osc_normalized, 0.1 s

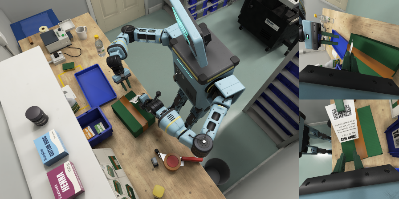R 433 -147 210, -11 48 -87, 98 21 0, 24. L 411 -15 236, 16 -75 -64, -14 62 -77, 0. Base. Camera 634 596 1398, -21 -44 -87, -88 47 -2

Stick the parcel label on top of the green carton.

[-0.002, 0.001, -0.002, 0.000, 0.000, 0.000, 0.57, 0.000, 0.000, 0.000, 0.000, 0.000, 0.000, 0.97, 0.000, 0.000, 0.000]
